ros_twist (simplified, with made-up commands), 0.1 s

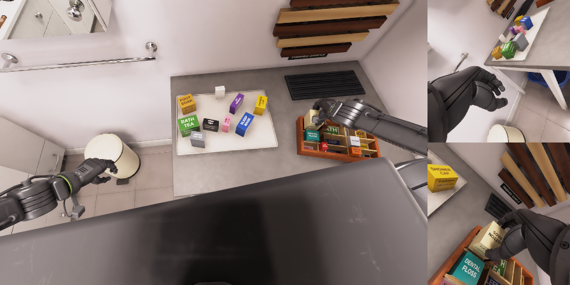R 404 -477 117, 1 -10 -100, 95 -32 4, 52, tips 13 8 105, 20 73 106, 5 72 105, -9 35 47, -18 35 43. L 323 283 141, 8 -6 -99, -78 61 -10, 12, tips 13 -26 105, 20 -52 105, 6 -51 105, -9 -34 56, -18 -33 50. Base. Head -12 66. Camera 110 -12 729, 40 -8 -91, -20 -98 0

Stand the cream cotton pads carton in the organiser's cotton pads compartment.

right_twist: {linear: {x: -0.004, y: 0.011, z: -0.007}, angular: {x: 0.00, y: 0.00, z: 0.00}}
right_gripper: {position: 0.037}
right_thumb: {thumb_x: 0.000, thumb_y: 0.000, thumb_z: 0.000}
right_index: {index_x: 0.000, index_y: 0.000, index_z: 0.000}
right_middle: {middle_x: 0.000, middle_y: 0.000, middle_z: 0.000}
right_ring: {ring_x: 0.000, ring_y: 0.000, ring_z: 0.000}
right_little: {little_x: 0.000, little_y: 0.000, little_z: 0.000}
left_twist: {linear: {x: 0.000, y: 0.000, z: 0.000}, angular: {x: 0.00, y: 0.00, z: 0.00}}
left_gripper: {position: 0.012}
left_thumb: {thumb_x: 0.000, thumb_y: 0.000, thumb_z: 0.000}
left_index: {index_x: 0.000, index_y: 0.000, index_z: 0.000}
left_middle: {middle_x: 0.000, middle_y: 0.000, middle_z: 0.000}
left_ring: {ring_x: 0.000, ring_y: 0.000, ring_z: 0.000}
left_little: {little_x: 0.000, little_y: 0.000, little_z: 0.000}
cmd_vel: {linear: {x: 0.000, y: 0.000}, angular: {z: 0.00}}
head: {pan: 0.00, tilt: 0.00}
